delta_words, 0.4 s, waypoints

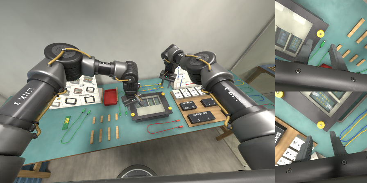R 220 558 572, 0 100 0, -89 0 46, 40. L -35 558 367, 0 100 -1, -87 0 -49, 40. Base. Camera 1593, 0 74 67, 100 0 0

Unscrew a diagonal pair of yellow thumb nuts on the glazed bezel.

R down 66 tipaway 0 L down 66 away 1 tipaway 0 B500500500
